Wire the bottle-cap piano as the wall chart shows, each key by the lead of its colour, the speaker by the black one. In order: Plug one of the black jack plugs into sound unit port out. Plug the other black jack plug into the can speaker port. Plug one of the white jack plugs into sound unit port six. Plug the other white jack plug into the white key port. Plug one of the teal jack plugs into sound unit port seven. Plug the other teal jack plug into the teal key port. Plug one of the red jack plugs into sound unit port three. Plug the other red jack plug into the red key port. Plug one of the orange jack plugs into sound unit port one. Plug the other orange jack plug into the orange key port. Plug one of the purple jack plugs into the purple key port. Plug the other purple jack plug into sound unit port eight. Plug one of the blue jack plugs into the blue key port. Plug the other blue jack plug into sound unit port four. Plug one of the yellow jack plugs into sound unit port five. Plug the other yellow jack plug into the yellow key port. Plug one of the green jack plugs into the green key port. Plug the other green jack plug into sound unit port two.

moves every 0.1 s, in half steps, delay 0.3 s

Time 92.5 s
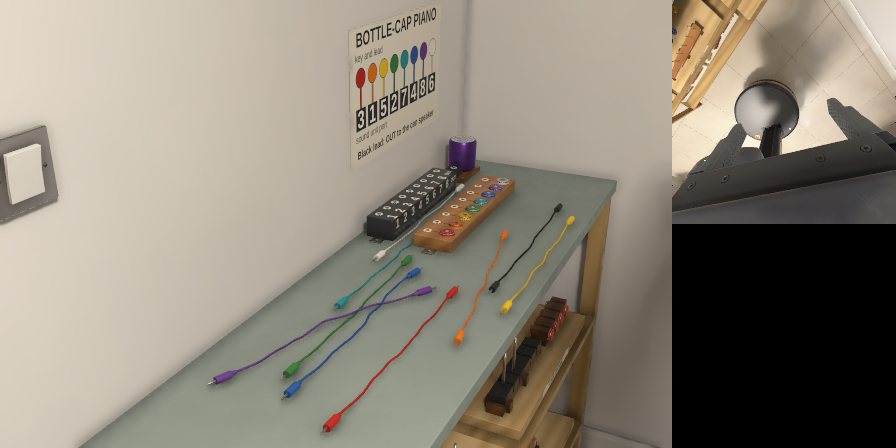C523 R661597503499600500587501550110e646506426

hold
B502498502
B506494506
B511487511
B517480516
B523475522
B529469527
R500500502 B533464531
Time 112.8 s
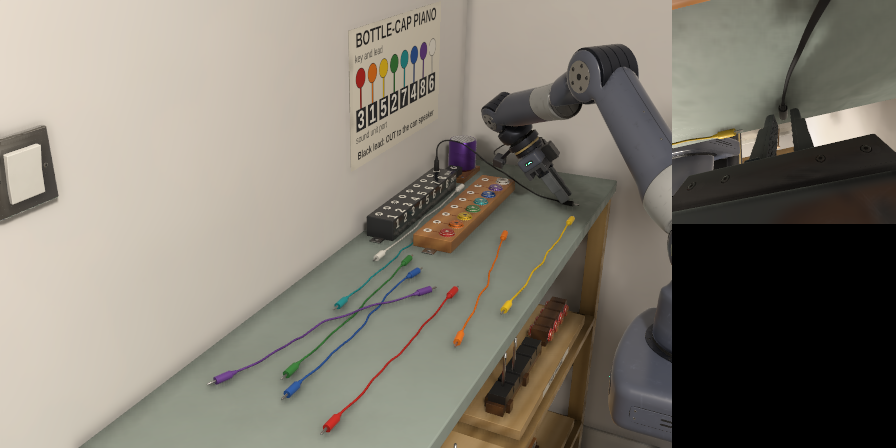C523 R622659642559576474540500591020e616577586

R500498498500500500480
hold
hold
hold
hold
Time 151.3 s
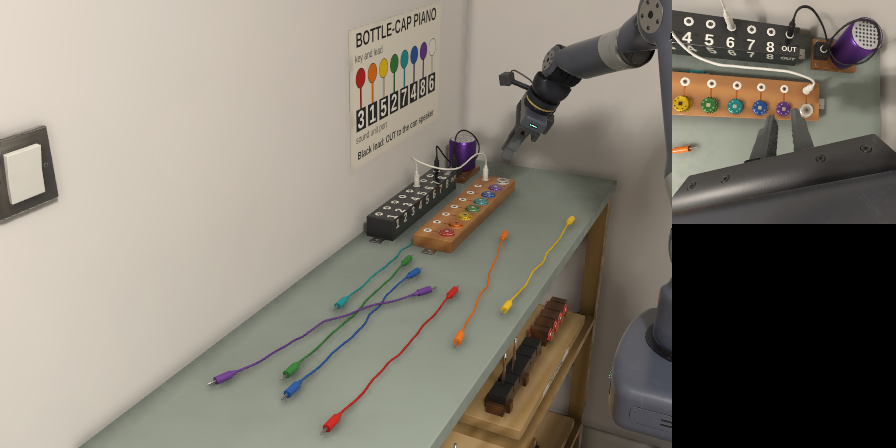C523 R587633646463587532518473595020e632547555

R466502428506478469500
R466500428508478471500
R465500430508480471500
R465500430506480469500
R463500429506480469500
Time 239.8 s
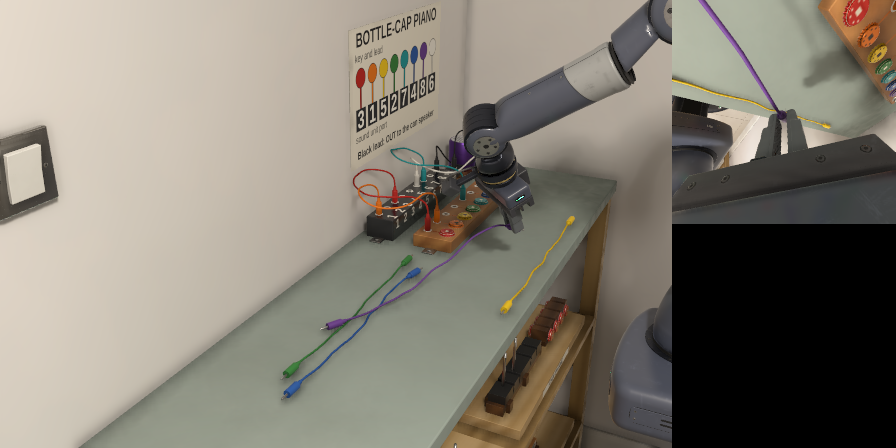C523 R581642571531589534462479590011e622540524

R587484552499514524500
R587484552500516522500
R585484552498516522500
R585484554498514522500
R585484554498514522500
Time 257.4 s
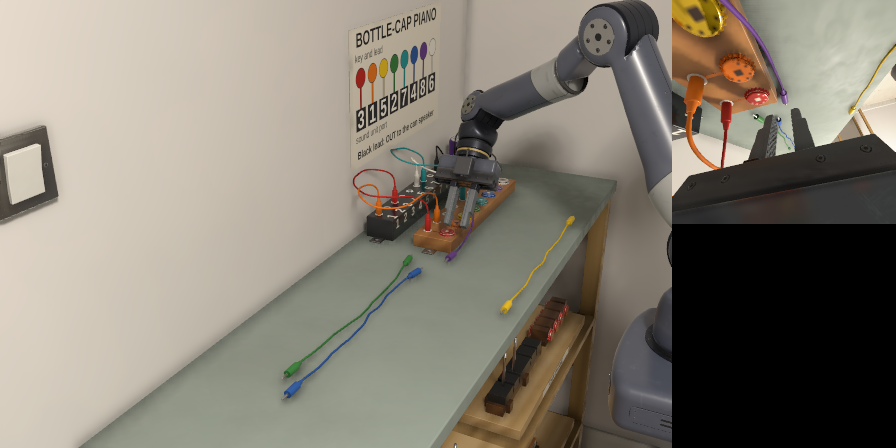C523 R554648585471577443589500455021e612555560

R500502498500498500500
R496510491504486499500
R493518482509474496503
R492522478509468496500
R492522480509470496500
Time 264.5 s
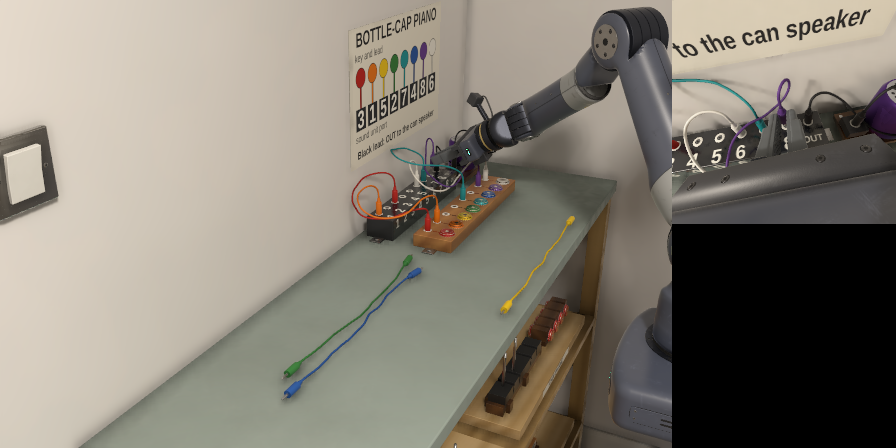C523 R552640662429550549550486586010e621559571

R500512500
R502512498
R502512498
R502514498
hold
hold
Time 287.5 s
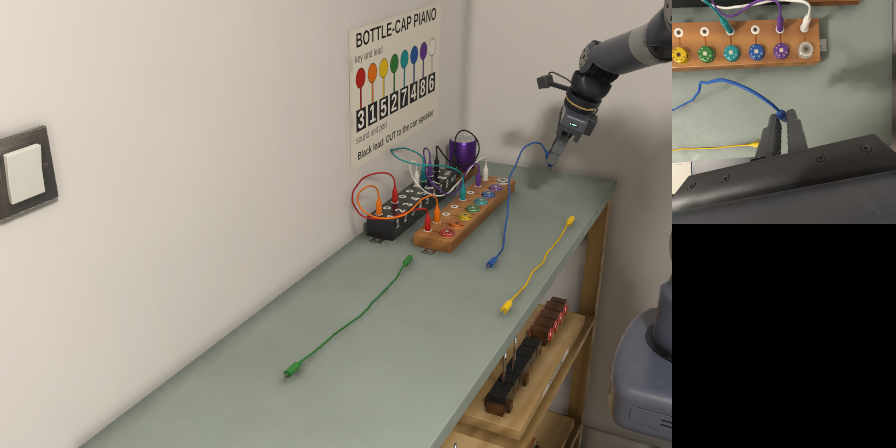C523 R607634637469592524532486594011e638543548

R409520525501512527500
R426530524502510523500
R450542516501508516500
R469546510500506512500
R487528504501504506500
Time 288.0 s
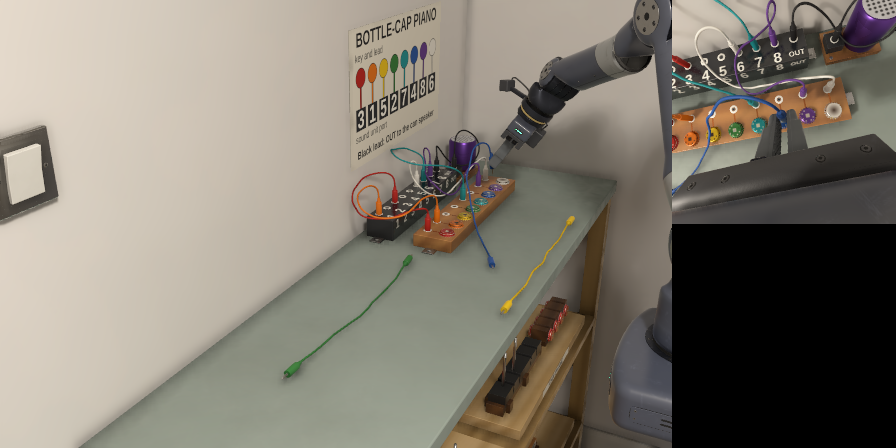C523 R579638645450582529546497589011e630548558

hold
R500500498
hold
hold
hold
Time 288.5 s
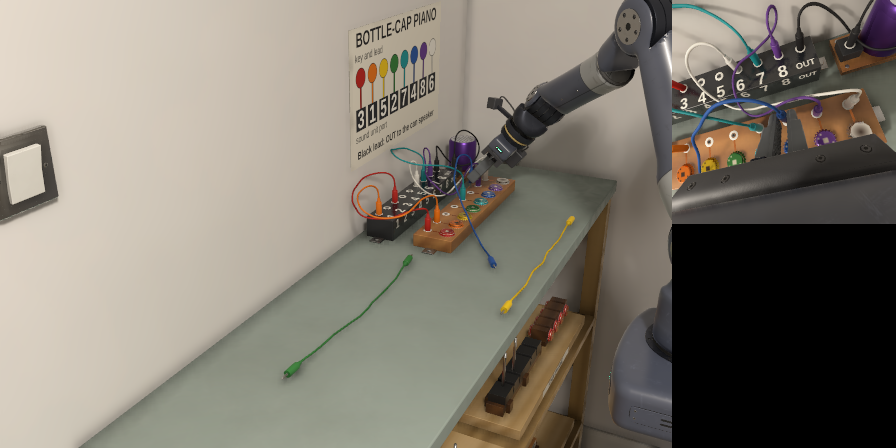C523 R571646647444577532550501586011e627552564

R501498496
hold
hold
hold
R498504500504500503500
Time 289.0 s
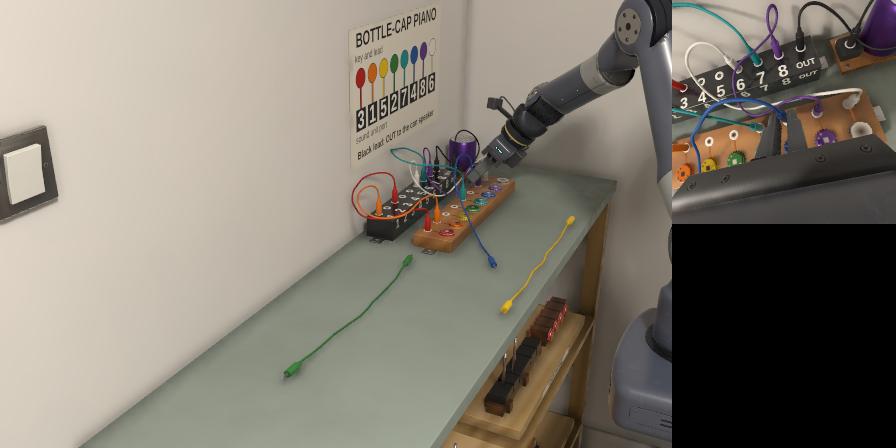C523 R571646647444577531550501586011e627552564

R498510500505500505500
R500512498
R502514498
R502520498
R500526498
R500530498
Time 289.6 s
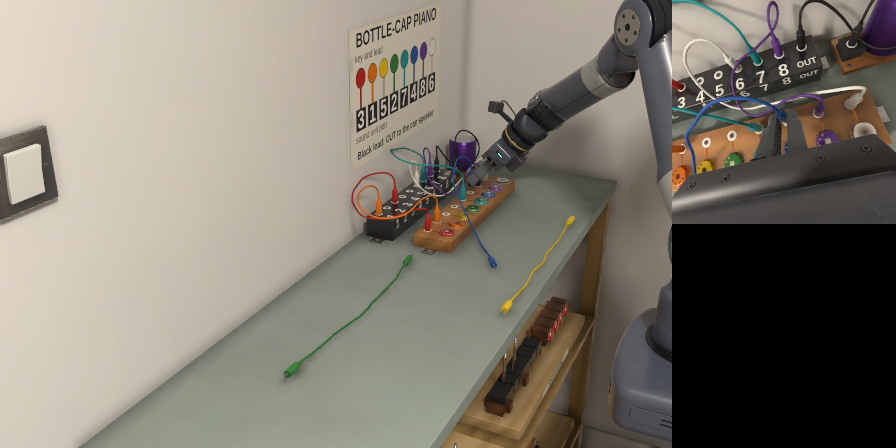C523 R571648647443575533550500586011e627553564

R500530498
hold
hold
R500510498
R500500498
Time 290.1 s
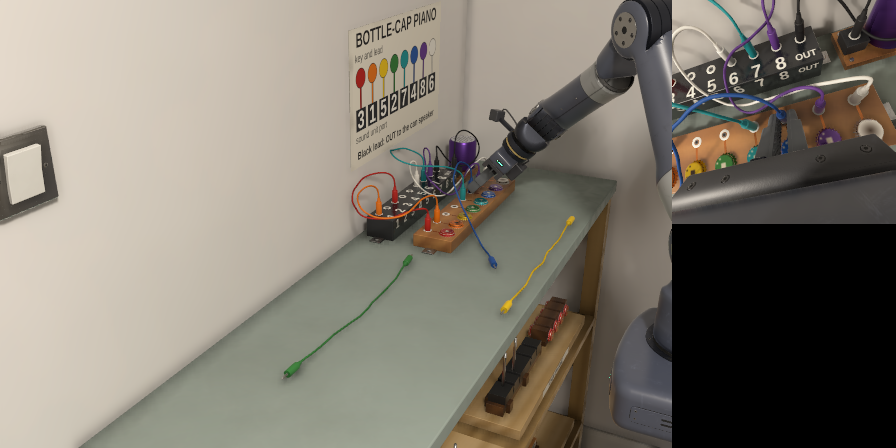C523 R571652647442574534550500586011e626554567

R500498498
hold
hold
R500498498500498500510
R500498498500498500509
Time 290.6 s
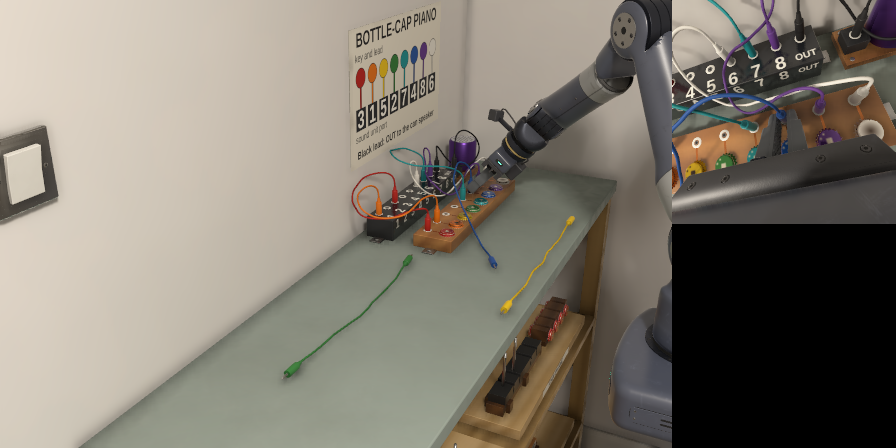C523 R571652647443575533550500586011e626554566

hold
hold
hold
hold
R516478489496502497500
R530456482493506496500
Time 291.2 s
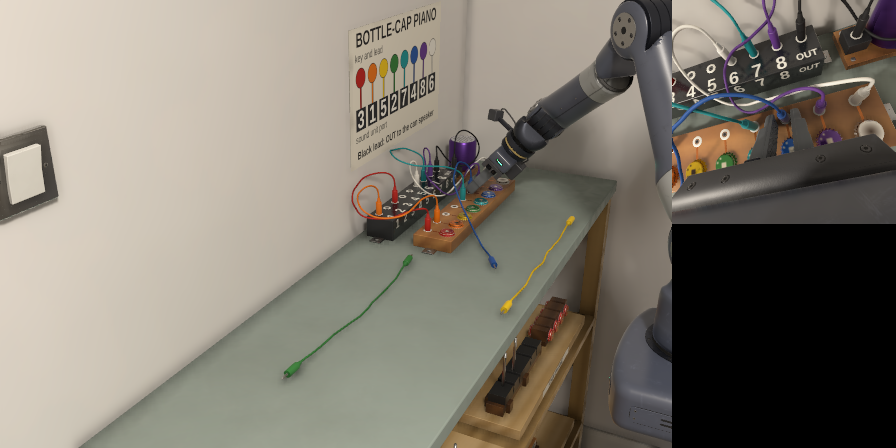C523 R571652647442575533550500587020e626554566

R535448478487508493500
R533454480480510488500
R528456481475512485500
R524458480473516484500
R521464478473516482500
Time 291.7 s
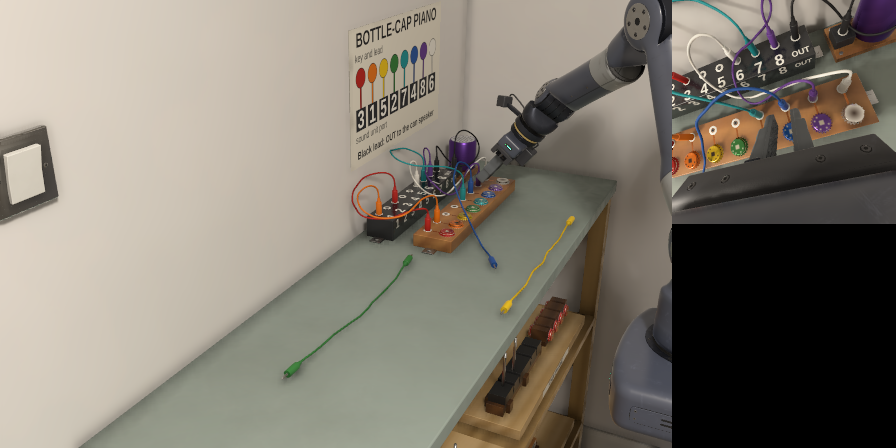C523 R577644644447580529554504584020e629550561

R514474470471516482500
R504486462471516484500
R495496454471516484500
R490504449471516484500
R489510445471516482500
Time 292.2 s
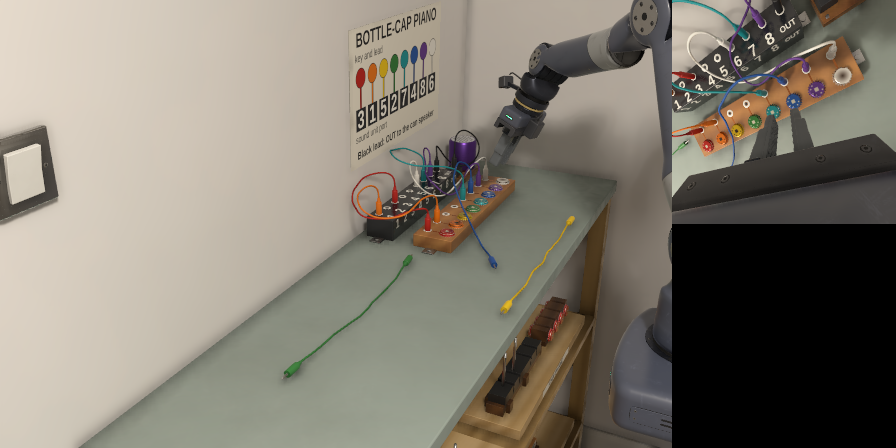C523 R582635637464592513567515573020e630547556

R487510442473514482500
R485510444473514484500
R485508444471516484500
R487508444471516484500
R487508444471514484500
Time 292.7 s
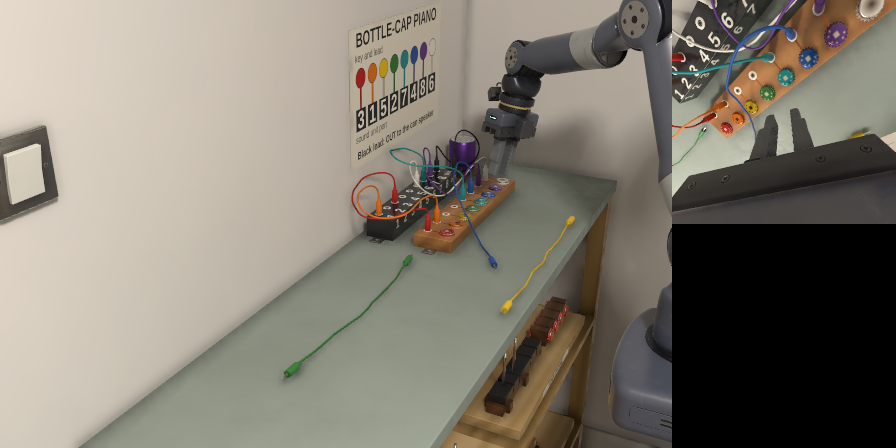C523 R579636622481598492579521557020e625548556

R485508442471516484500
R485506444473516484500
R485506444471516484500
R485508444471516484500
R485508444471516484500
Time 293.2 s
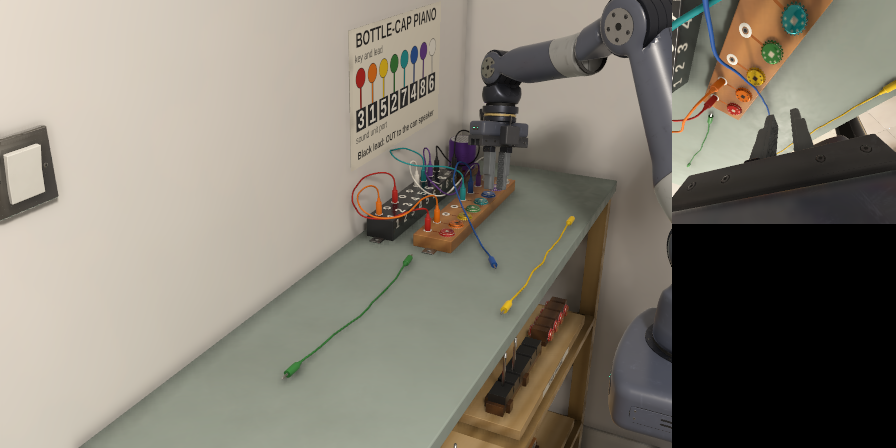C523 R575639607493594467590520538020e619551558

R485512444471516484500
R486516448471514484500
R487522453471514484500
R487526454471516484500
R489528455473516484500
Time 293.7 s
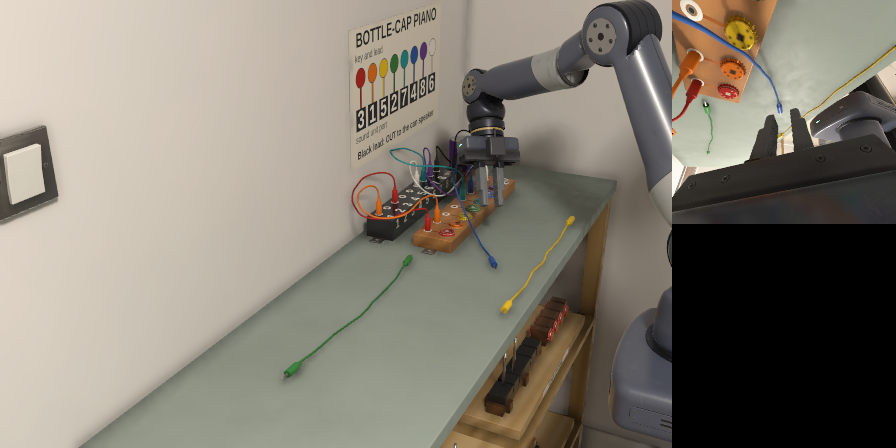C523 R571642592501582443597512520020e614555561

R489526461474514487500
R493516476483510493500
hold
R502498498500500500500
hold
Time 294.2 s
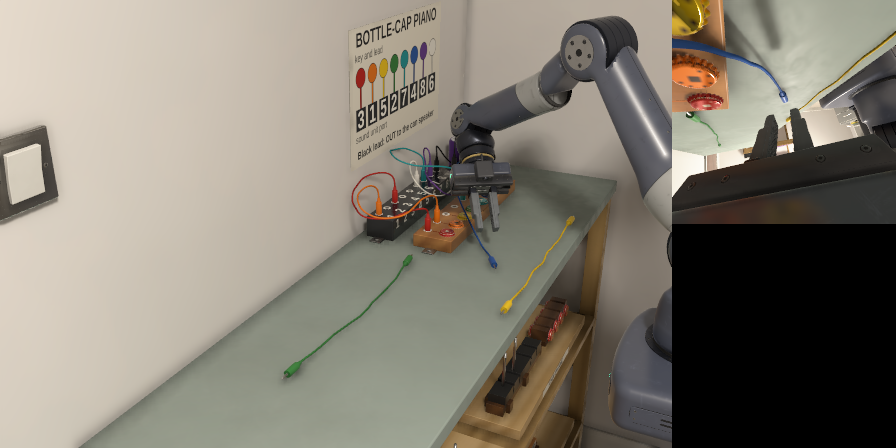C523 R568649580503565424600500505020e607562567

R501502496
R504516480
R507528465
R506532462
R504530468
R503528476
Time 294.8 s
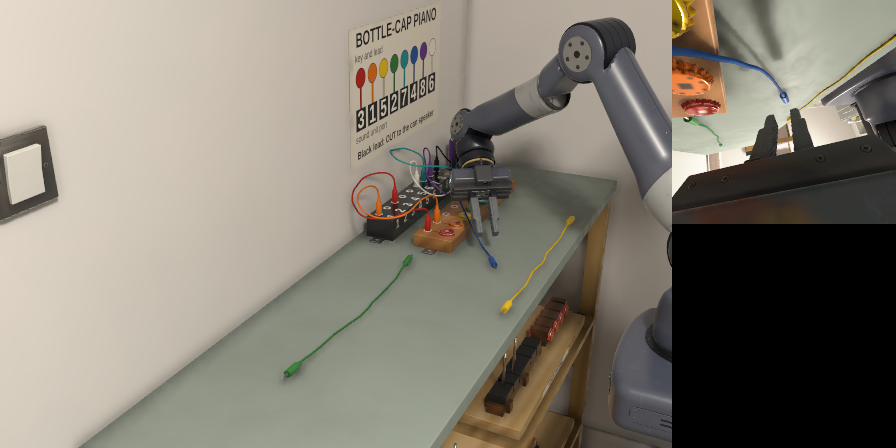C523 R568651578503564424600500504020e607563568

R502524482
R502512490
hold
hold
R502500498500500500480
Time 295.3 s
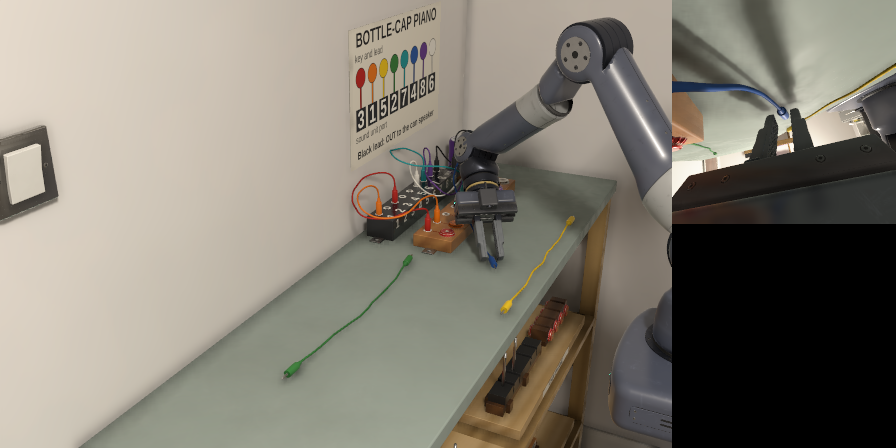C523 R569659570503564424600500504020e605563566

hold
hold
hold
hold
hold
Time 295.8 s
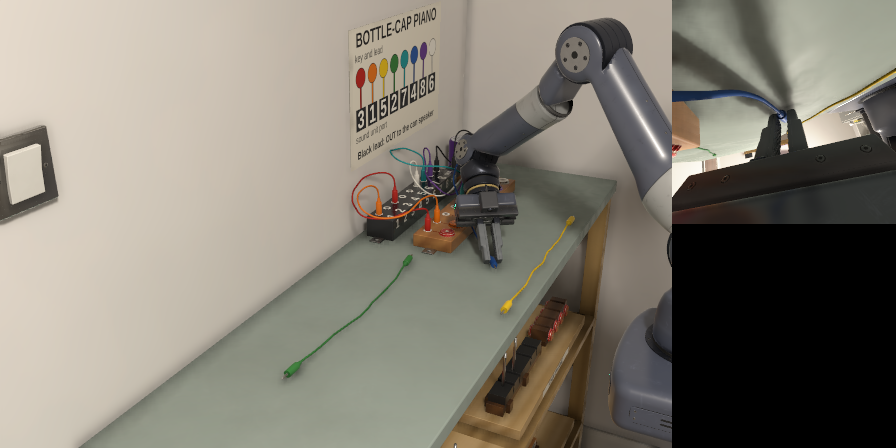C523 R569659570503565424600500504011e605563566

R502476511507496504500
R503452523514492509500
R506440532520488512500
R509442538525486515500
R508442542527486516500
R508440542527484516500
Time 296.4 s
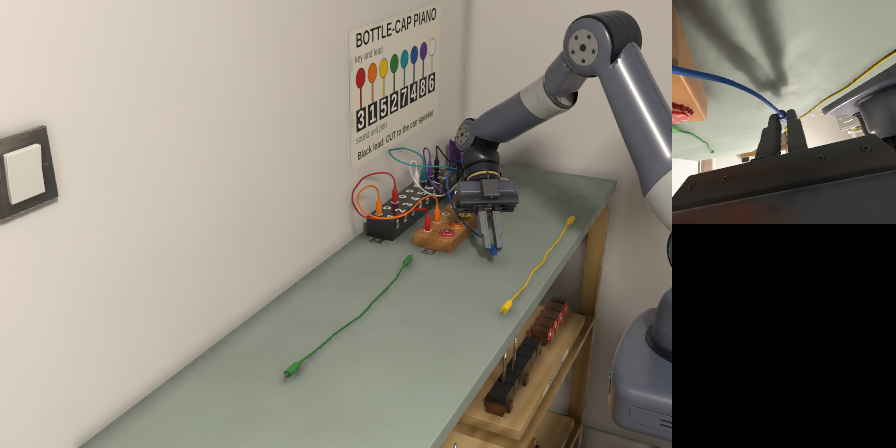C523 R570653573503570429600504508011e607560564

R507438544529484516500
R507438544529484516500
R506440542529484516500
R503440544529484516500
R503440544529482518500
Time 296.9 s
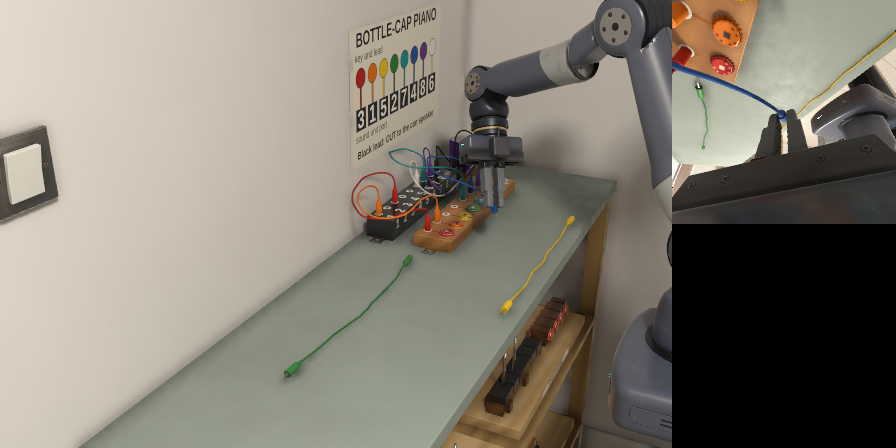C523 R571636585499586450596515525011e616550554

R499446545529482518500
R489460547529484516500
R474474548529484516500
R460494549529484516500
R449508553529484518500
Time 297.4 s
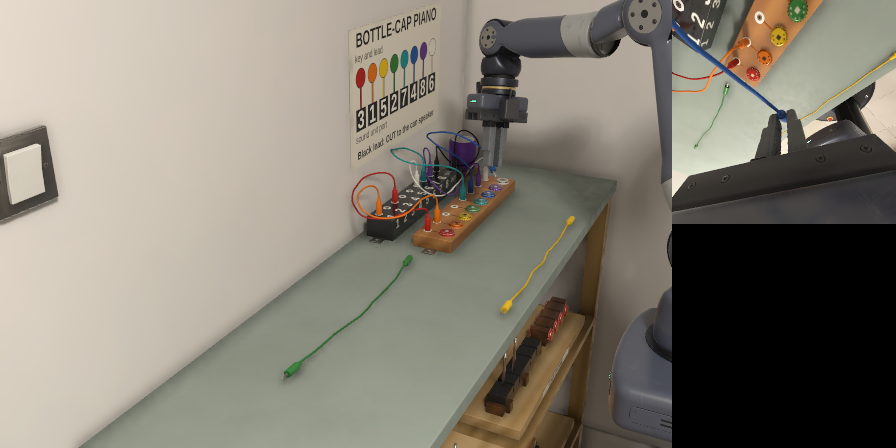C523 R571621598490596474587521545011e623544545

R444514554529484518500
R441516551531484518500
R441516551531484518500
R441516551529484518500
R441518551529484518500
